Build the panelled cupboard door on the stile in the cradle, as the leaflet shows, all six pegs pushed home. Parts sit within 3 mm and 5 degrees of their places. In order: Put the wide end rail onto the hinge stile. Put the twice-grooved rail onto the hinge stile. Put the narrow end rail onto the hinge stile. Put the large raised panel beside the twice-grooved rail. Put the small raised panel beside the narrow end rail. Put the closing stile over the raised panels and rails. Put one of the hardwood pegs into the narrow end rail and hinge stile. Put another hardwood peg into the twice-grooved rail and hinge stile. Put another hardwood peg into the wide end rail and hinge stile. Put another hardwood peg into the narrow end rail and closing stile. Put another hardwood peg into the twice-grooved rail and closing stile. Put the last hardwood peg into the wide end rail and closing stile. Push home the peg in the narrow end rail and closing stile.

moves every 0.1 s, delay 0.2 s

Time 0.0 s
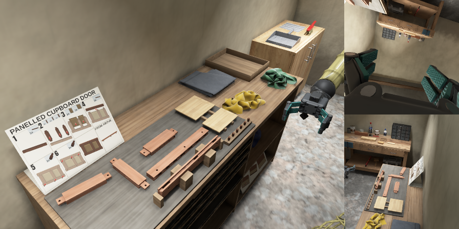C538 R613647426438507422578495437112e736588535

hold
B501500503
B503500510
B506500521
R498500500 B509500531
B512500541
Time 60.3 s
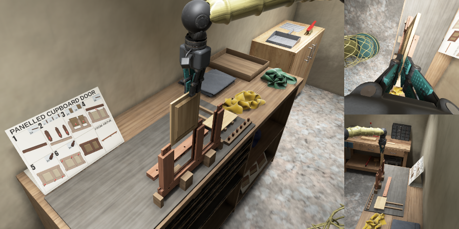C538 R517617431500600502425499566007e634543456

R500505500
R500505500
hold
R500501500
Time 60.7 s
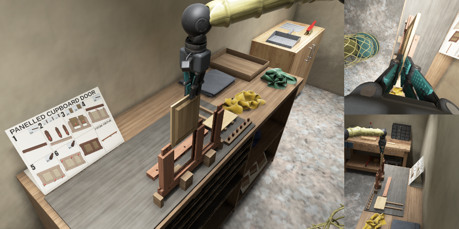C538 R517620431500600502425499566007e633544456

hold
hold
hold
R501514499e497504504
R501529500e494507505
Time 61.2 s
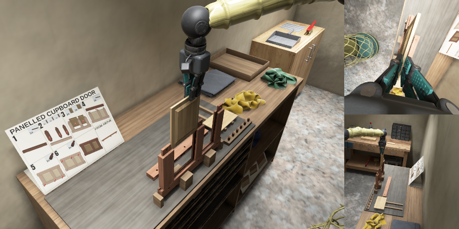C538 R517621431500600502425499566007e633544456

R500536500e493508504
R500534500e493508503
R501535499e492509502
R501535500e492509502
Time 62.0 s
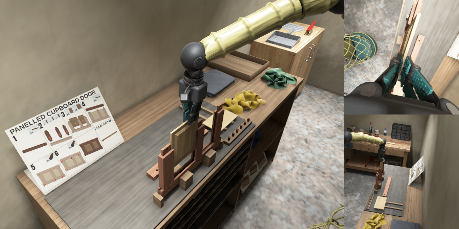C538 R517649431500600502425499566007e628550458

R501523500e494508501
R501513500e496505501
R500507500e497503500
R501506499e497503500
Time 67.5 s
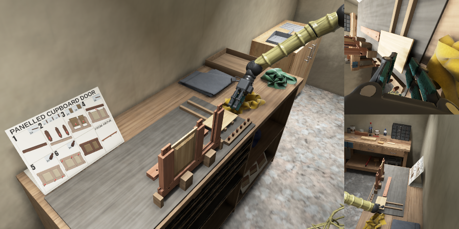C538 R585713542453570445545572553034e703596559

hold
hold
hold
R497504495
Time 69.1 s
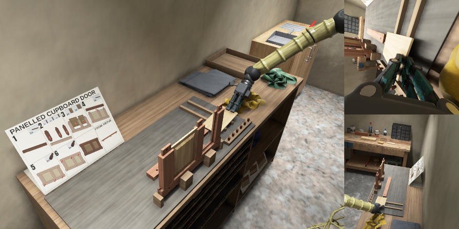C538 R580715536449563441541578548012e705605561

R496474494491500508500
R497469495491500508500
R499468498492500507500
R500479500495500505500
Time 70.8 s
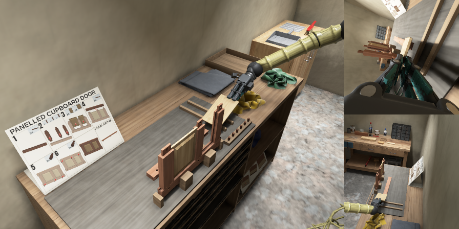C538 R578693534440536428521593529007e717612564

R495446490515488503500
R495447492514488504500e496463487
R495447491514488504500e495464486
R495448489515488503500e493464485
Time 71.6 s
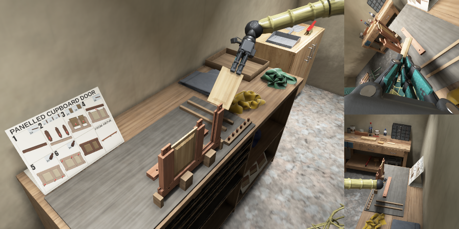C538 R574648525460563433495571570007e713578553

R487459471513486502500
R487461467512486502500
R486464464512486501500
R484467463512486501500
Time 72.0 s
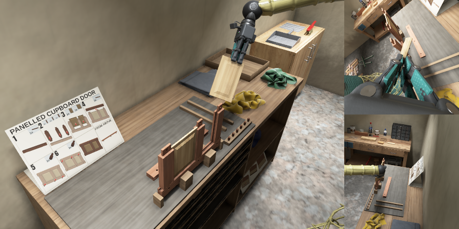C538 R570630516471574440478556580007e705563543

R483470462512486501500
R483474462512486501500e472478471
R482477462513487501500e471479469
R481480462513487501500e469479466
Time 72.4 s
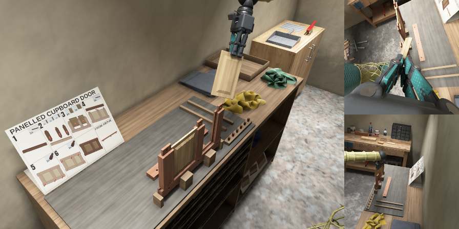C538 R564616500481584450460540582007e694551531

R479483462513487501500e468480464
R478486461513487500500e468483463
R478489462513488500500e469485462
R479491462513488501500e470486460
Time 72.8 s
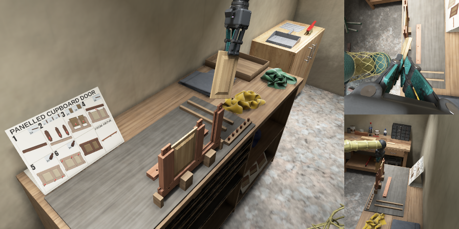C538 R556607484489593465443524579007e681541516

R479492464513488501500e472488461
R481494467512489501500e474491464
R487501477508492501500e483495476
R494508488504496501500e490500489
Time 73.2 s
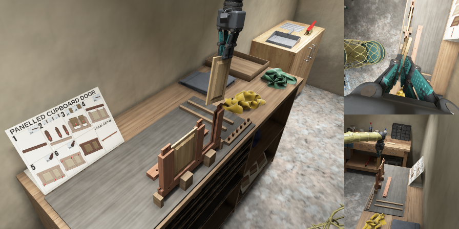C538 R547603468494598482430508570007e668535499

R499510497e495502498
R500509500e497502502
R500506500500500500500e498501502
R500503499e499501501
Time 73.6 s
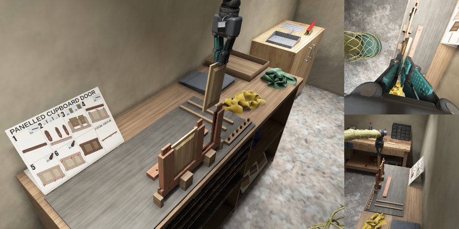C538 R543605461495599490424502565007e663534492

hold
R501500500
hold
hold
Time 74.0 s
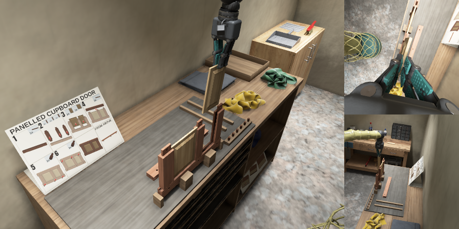C538 R543608461495599490424502565007e663535492

hold
R500503500
R501507501
R501509502
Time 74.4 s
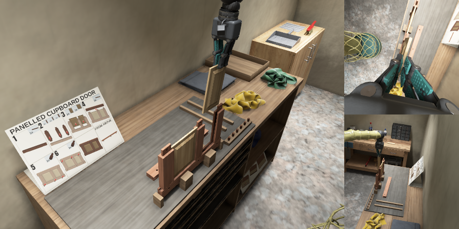C538 R543608461495599490424502565007e663535492

R501509501499501500500
R502505501500501500500
R502502501502500499500
R498501496504500497500
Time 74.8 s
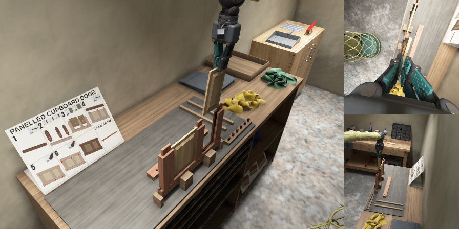C538 R543612461495599490425503566007e663536493

R493503491505500495500
R491505490505500495500
R493506492504500496500
R496506495
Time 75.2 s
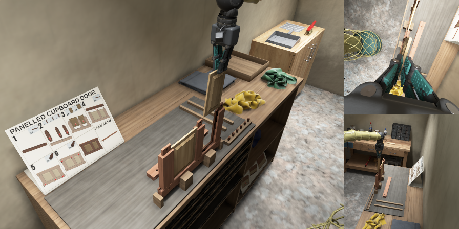C538 R542613460499600495425502566007e659535489

R499506498501500500500
R499505499
hold
R500500499
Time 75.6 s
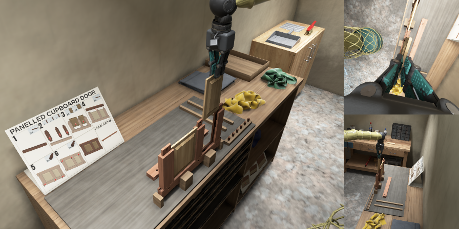C538 R540615458502600498425503566007e655536485

hold
hold
R500500499
hold
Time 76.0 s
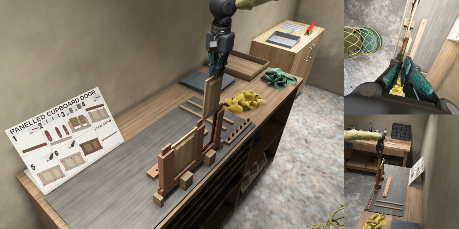C538 R540617458502600499425502566007e655536485

hold
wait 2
R500499500
hold
R500499501
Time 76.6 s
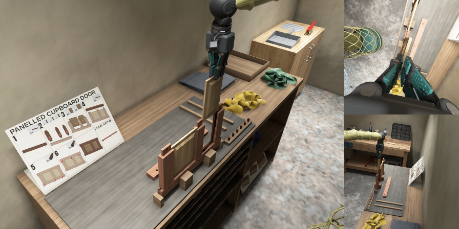C538 R540617458502600499425502566007e655536485

hold
hold
hold
R501502499
R501504499
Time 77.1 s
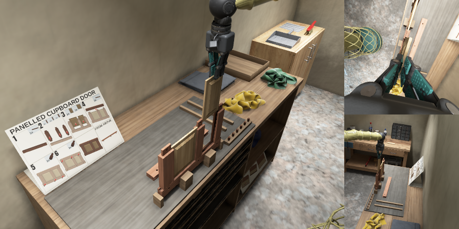C538 R540617458502600499425502566007e655536485

R501505500
R500505500
R500506500
R500506500
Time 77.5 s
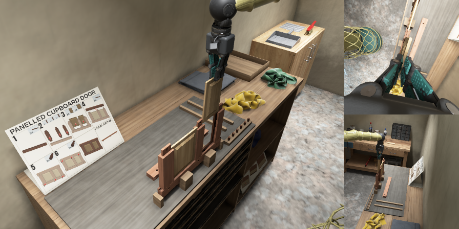C538 R540619458502600499425502566007e655536485

hold
hold
hold
R500514499
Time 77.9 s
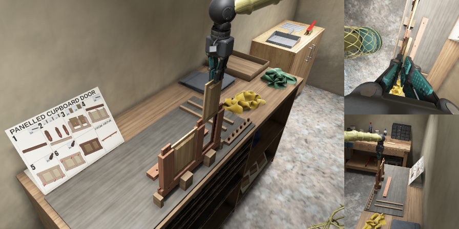C538 R540621458502600499425502566007e654537485

R500530499e494508507
R500537500
R500535501
R501535499
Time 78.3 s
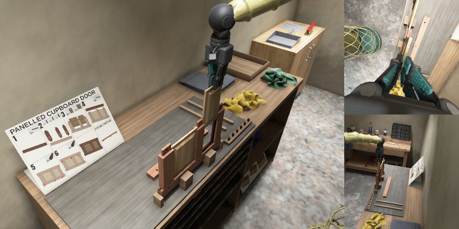C538 R540629458502600499425502566007e652539486

R501534499500500501500
R500535499
R500535500
R500535500
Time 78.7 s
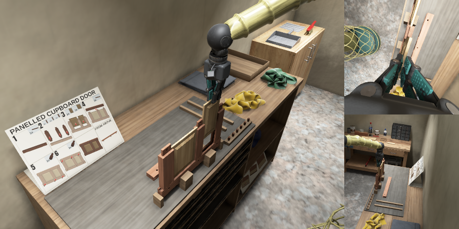C538 R540644458501600499425502566007e649542488

R500532500e489513506
R500523499e492510506
R500513500e496505502
R501508500e497503500
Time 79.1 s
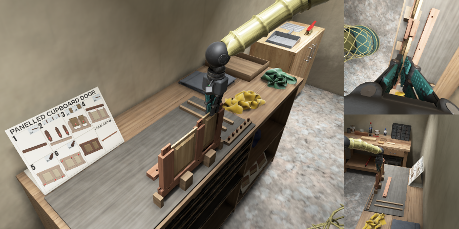C538 R540658458501600499425502566007e644547489

R501507499e498503500
R500505499e498502500
R500502500e499501500
hold
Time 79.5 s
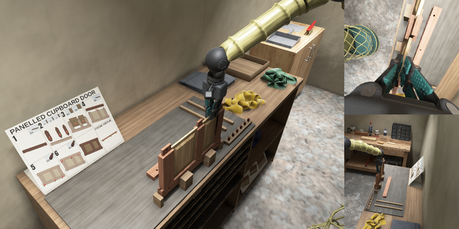C538 R540663458501600498425502566007e642549490

hold
R500500500500500500523
hold
hold
hold
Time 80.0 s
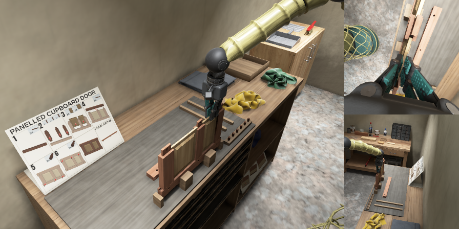C538 R540663458501600498425502566007e642549490

hold
hold
hold
hold
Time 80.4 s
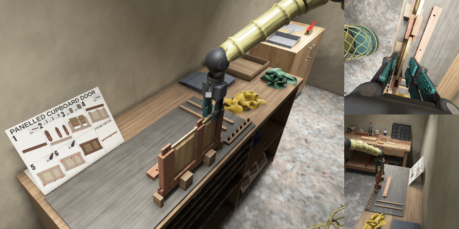C538 R540663458501600498425502566030e642549490

R500480500
R498462501500500500505
R491465506
R482483512500500500509
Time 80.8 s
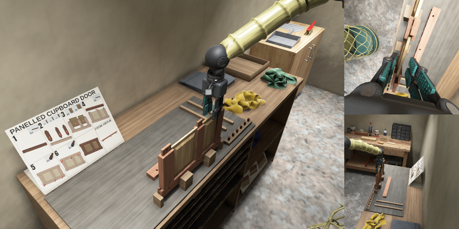C538 R540658458501600499425502566031e643548489

R472504518
R467520519500500500509
R470532513
R475539506501499501509
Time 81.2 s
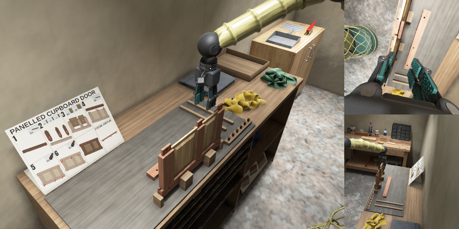C538 R531653464501600498425502566047e642549489

R479544501e474529499
R480547498501500501504e475530498
R481548497
R481548495501500501504
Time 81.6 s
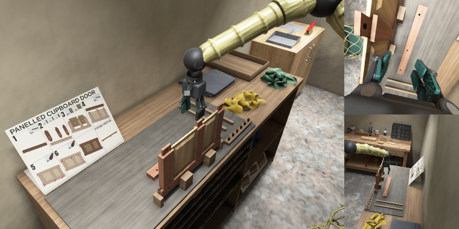C538 R521669466501600499424502565064e630562489

R481547492
R482547491500500501505
R483547492500500501500
R484546493
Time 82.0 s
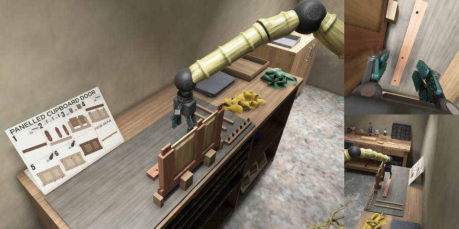C538 R512689463501600499424501565072e619576485

R488541495e485531495
R493535496e489526498
R497527498e493518499
R500519499e496511499
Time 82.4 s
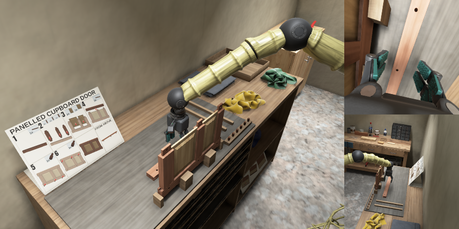C538 R506708461501600499424501565075e610590482

R501512500e498506500
R500506500e500502499
R500502500
hold
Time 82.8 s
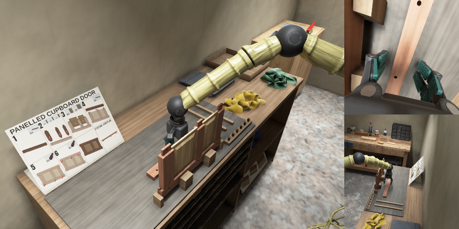C538 R506715461500600499424500565075e608596481

hold
hold
R499505499
R499511499
R499514499
